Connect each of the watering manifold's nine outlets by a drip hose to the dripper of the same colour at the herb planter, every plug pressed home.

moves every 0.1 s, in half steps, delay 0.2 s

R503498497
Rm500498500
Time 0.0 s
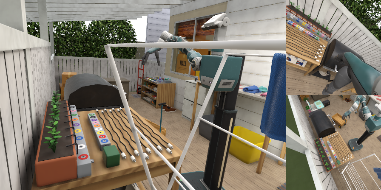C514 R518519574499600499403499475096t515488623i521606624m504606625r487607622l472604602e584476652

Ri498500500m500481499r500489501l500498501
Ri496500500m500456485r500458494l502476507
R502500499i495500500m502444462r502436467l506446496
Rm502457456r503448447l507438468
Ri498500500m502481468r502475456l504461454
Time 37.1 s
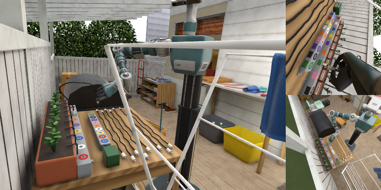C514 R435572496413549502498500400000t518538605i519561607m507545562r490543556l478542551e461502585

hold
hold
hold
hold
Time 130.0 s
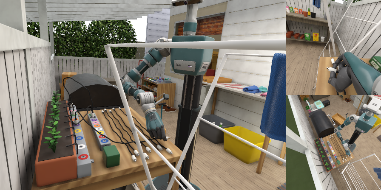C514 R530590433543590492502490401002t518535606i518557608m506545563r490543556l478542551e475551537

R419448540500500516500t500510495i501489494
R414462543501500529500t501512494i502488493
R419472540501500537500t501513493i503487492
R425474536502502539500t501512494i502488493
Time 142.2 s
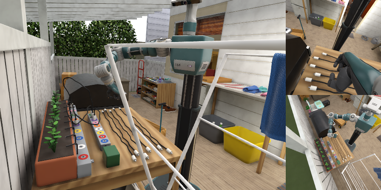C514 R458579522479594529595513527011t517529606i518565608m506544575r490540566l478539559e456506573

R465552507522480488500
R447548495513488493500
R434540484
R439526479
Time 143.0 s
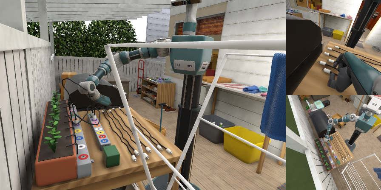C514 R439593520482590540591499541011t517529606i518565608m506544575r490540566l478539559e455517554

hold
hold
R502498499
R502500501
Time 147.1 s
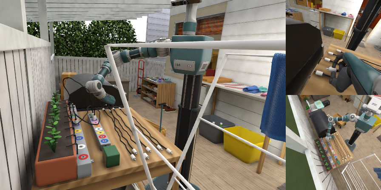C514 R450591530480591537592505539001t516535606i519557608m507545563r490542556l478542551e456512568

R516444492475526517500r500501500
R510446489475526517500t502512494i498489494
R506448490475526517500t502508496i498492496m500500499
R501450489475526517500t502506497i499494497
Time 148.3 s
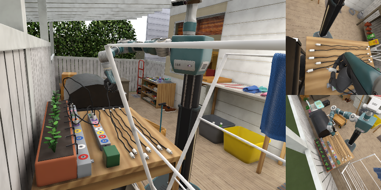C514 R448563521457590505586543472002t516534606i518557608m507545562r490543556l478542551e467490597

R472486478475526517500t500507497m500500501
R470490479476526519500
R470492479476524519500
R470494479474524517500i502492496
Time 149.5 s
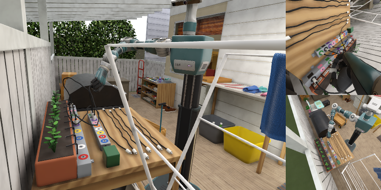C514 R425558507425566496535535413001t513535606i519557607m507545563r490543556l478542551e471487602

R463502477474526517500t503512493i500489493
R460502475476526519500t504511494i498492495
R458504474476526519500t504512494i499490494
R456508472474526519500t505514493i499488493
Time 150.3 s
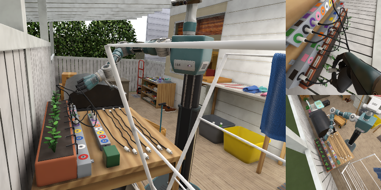C514 R406562496412546506495505400001t513535606i521556608m507545563r490543556l478542551e463498590

R486540495t505510495i500491495m500500499e490520476
R499528502t504507497i500493497e498514492
R502508501
hold
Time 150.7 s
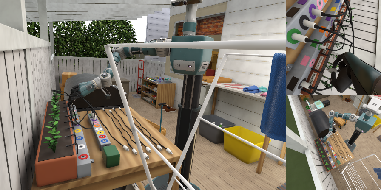C514 R401570495410543508491500400002t515534607i520557608m507545562r490543556l478542551e460503584

Rt503508496
hold
hold
hold
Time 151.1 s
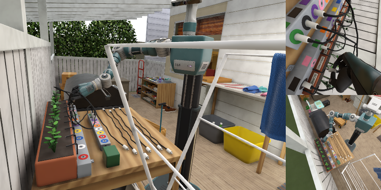C514 R402570495410543508491500400002t516534607i519557609m507545562r490543556l478542551e460503584

hold
hold
R502512499499500502500
R499528498495500505500
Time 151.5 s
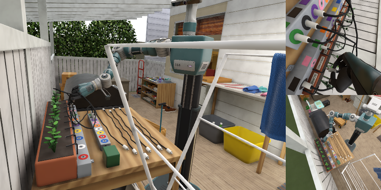C514 R402570495410543508491500400002t516534607i519557609m507545562r490543556l478542551e460503584

R497542497492500510500
R497548495491500515500
R499542498495500512500
R504528499496500507500
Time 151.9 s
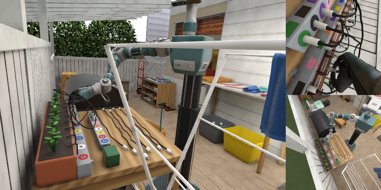C514 R400578494408537506491495401002t516534607i519557609m507545562r490543556l478542551e459509580

R504512501
hold
hold
hold
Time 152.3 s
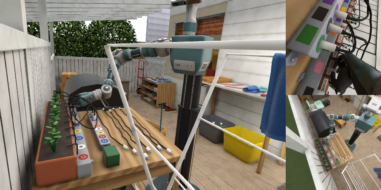C514 R400582494406535506491493401002t516534607i519557609m507545562r490543556l478542551e459512578

R502498499
R502500499498500501500t502510495i502491495m500500501
R502504501490500501500
R502506501487500499500
R502508501492500500500
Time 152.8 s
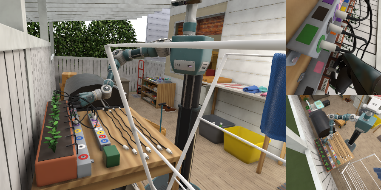C514 R400582494406535505491492401002t516534607i519557609m507545562r490543556l478542551e459512578

R502506499
R502508501
R502508501t503512494i501489493
R505510505t503514493i501488492
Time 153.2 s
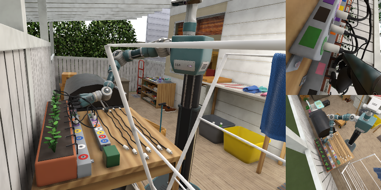C514 R400583494406535503491486401002t516534607i520557608m507545563r490543556l478542551e460513578

R507512504t504516492i501486491
R505512505t504517491i500485491
R503510505500500500500t505519489i502483489
Rt505520489
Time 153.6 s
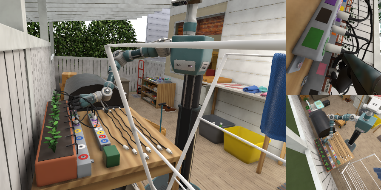C514 R400584494406535503491486401001t514535606i520557608m507545563r490543556l478542551e460514577

Ri503482488
hold
hold
R503512503494506500500t507522486i505480486
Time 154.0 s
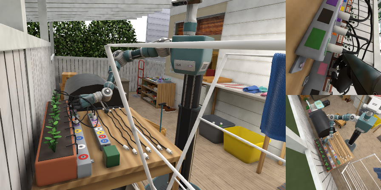C514 R400585494406535503491485401001t514535606i518557608m507545563r490543556l478542551e460514577

R503518505488510501500t508529479i507474479
R506522507486510502500t508530478i507473478
R506524509487508499500
R507526504491506498500i507472477
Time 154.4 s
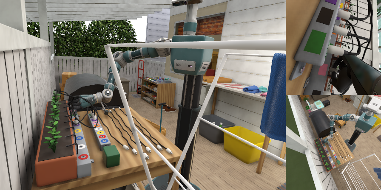C514 R400585495406534505486478404000t513536606i518558608m507545563r490543556l478542551e460517576

R506526500494506500500
R506526498496504499500
R504522499494504500500
R502522501496504499500
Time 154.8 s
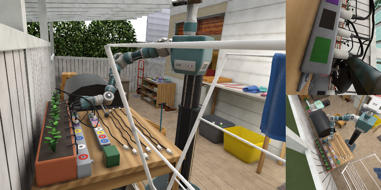C514 R400587495406534507482471406000t511538605i518559608m507545563r490543556l478542551e460519575

R501524504496504499500
R503526505496504499500
R508528506496504499500
hold
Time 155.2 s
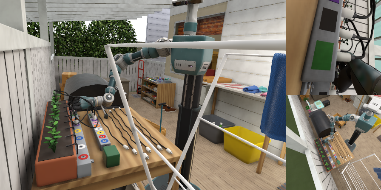C514 R400587495406534508480465408000t509539604i518559608m507545563r490543556l478542551e461521574

hold
hold
R504508501510496497500t512522484i506472480r500500501l500499501
R499496498515492496500t510511494i503484490m500499505r500499502
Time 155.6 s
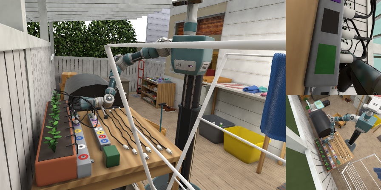C514 R400588495406533508479463409000t508540604i518559608m507545563r490543556l478542551e461522573

R499494498518488497500t507497501i500499498m500498508r500499505l501497505
R502496499520488499500t506491502i499506500m500500507r500498506l501498508e494476508
R508496500518490499500t507490502i498507500m500500506
R518490497516490500500t506491502i498506501m500500505
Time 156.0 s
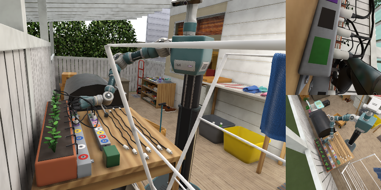C514 R400587495407535506484475405002t514535605i518561607m507543570r490542560l478539555e460518575

R538482494t502497500i499502500r500500502
R554472492504498499500r500500502
R564448500498502492500t499502500i500499500r500500502
R567428511494504485500t499501500r500500502
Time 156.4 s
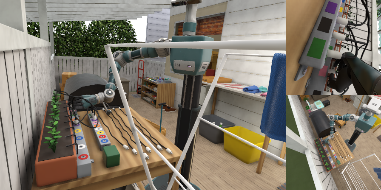C514 R406584494406535504489482402011t518528607i517566608m507543575r490541564l478539559e460514578

R570418521490506476500
R573426520488506468500r500499501
R577442511487508466500
R581460501487508466500
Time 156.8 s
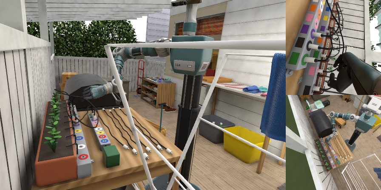C514 R421569498414550505482478404010t517529607i517565608m507543575r490541566l478539559e462503588

R580474491485508467500
R578484484485508467500
R573492472487508466500
R567496464487508466500
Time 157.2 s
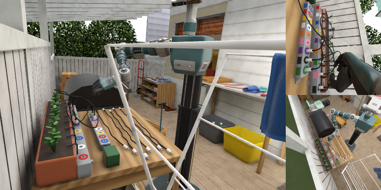C514 R438564496429571503471474408010t517529607i517565608m507543575r490540566l478539559e464499591

R559498456487508466500
R555500448486506464500e485516465
R549502444486506464500e483516459
R544502441487508466500e483520457
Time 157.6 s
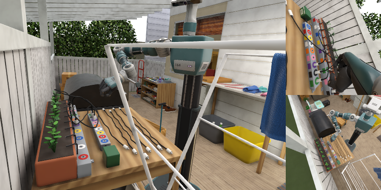C514 R451564487449586498459475412010t517529607i517565608m507543575r490540566l478539559e461503585

R540504440487508466500e484522457
R538506438485508467500
R537506437485508467500
R539508436487506466500
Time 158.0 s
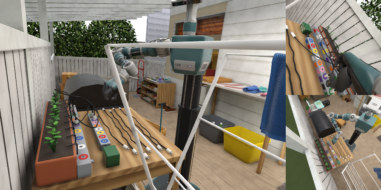C514 R461566474472596491449478417010t517529607i517565608m507543575r490540566l478539559e457508575

R537512435487506466500
R537516435485508467500
R536522433485508467500
R538530432485508465500
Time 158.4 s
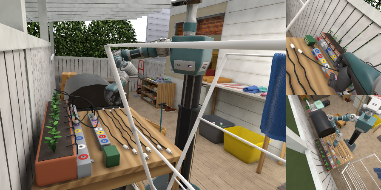C514 R469568460496598483439484422010t517529607i517565608m507543575r490540566l478539559e456515565

R536538431486508464500e504534453
R536546431487508466500
R535556429486506469500
R533566429486506471500
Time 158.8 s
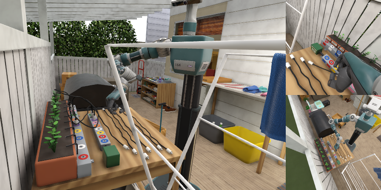C514 R477576444520594473432493427010t517529607i517565608m507543575r490540566l478539559e457523554

R530566434490506478500
R526560441495504487500
R523548453497502495500
R518536466e516522467
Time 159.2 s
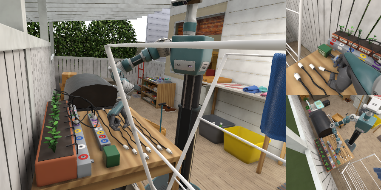C514 R483589430535587466429500429010t517529607i517565608m507543575r490540566l478539559e462534544

R510520483
hold
hold
hold
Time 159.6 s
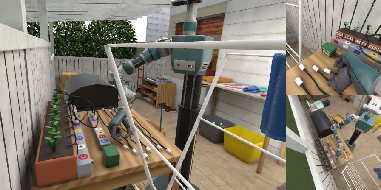C514 R485594425535587465429500430010t517529607i517565608m507543575r490540566l478539559e465537539

hold
R508508492
R515518486498502499500
R518532483497502497500
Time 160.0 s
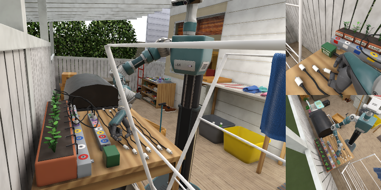C514 R486595425535587465429500430010t517529607i517565608m507543575r490540566l478539559e465538538

R516538483497504497500
R512534489
R507524496498502499500
R502512499
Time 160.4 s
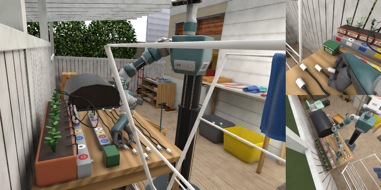C514 R489602421536585463428500431010t517529607i517565608m507543575r490540566l478539559e469543536

hold
hold
Rt500505500i501495500
Rt499500500
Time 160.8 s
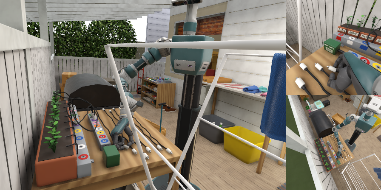C514 R489603421537585461427500431010t518529606i518565608m507543575r490540566l478539559e470544536

Ri501495500
Rt499500500i500495500
Ri500495500
Rt499500501i500495500
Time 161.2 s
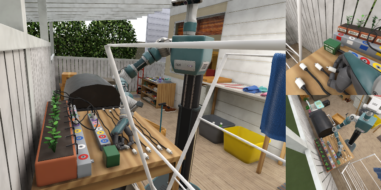C514 R489603421537585462427500431007t518529606i519559608m507543575r490540566l478539559e470544536

Ri500495500
Rt499502500i500498499m500500499
Rt500509497i501494496m500500497r500501498l501500498
Rt501514495i503489493r500500497
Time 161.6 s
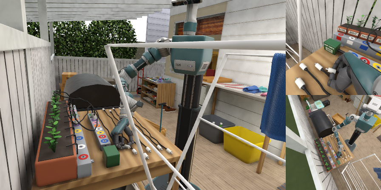C514 R488603421537585462427500431005t518529606i519555608m507543575r490540566l478539559e470544536

Rt501515494i503487492m500500497l501500497
Rm500500497r500500497
Rt500514493m500500497r500500497l500500498
Ri503486492m500500497r500500497l500500498
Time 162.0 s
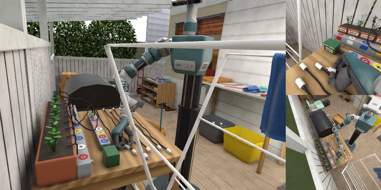C514 R489603421537585462427500431002t519533606i519555607m507543571r490540563l479539556e470544536

Rm500500497r500500497l500500498
hold
Rm500500497r500501497l500501498
R502502501
R502480499501500502500m500500497l500501498
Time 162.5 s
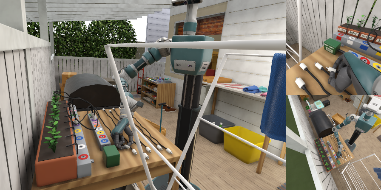C514 R489603421536585461427500431001t519533606i519556608m507543567r490540559l479540554e470544536

R502454499502498506500e481476499
R501432504506492515500t500512494i503486493m500501498r499501499l500501499
R499426511511488526500t500510495i502488494l500501499
R495434520512486532500t500512494i503486492m500501499
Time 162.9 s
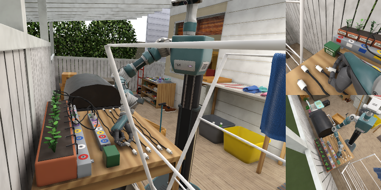C514 R488595421533587464429498430001t519534606i518556608m507544564r490541557l478541552e467540535

R489444528513486534500t501513492i503485490r500502499
R484456533515486533500t502514492
R484462535515484533500e477458506
R482468536512484532500t501510494i503488493e478460510
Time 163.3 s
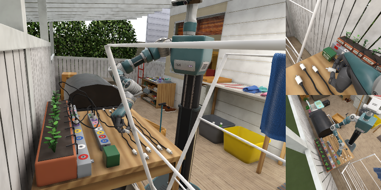C514 R485583427514596475438489423002t518534607i518556609m507545563r490543556l478542551e461532535

R483472538512486532500t500508495i502490494
R485474537514486531500t500507496i502491495
R485476537515486533500t500506497
R484478535513486534500
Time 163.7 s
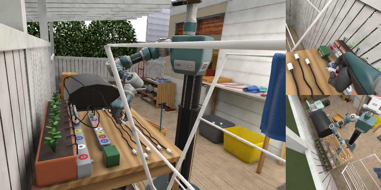C514 R480577435493599485449483415002t518533607i518556609m507545563r490543556l478542551e457525538

R484480535513486534500
R483480538512486532500
R483480538514486531500
R483480538515486533500e490474515
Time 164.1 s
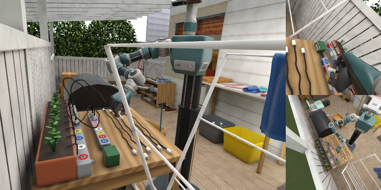C514 R475573443470595492463481409002t518533607i519556609m507545563r490543556l478542551e455520541

R482482536513486534500e490474517
R481484536513486534500
R479484537514486531500
R477484539514486531500
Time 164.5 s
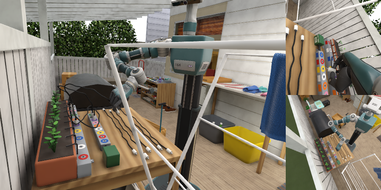C514 R470569451449586497477483404002t518533607i519556609m507545563r490543556l478542551e454516544

R475486540512486532500
R471490539513486534500
R466494536513486534500
R457502534515486533500
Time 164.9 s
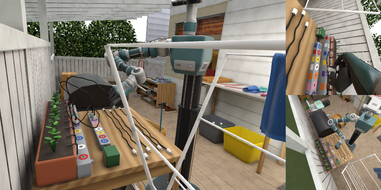C514 R463565460430571498490489401002t518533607i519556609m507545563r490543556l478542551e453512551

R452510531514486531500e500482539
R453524527511488528500e500488533
R458536521509490525500
R470546512506494515500
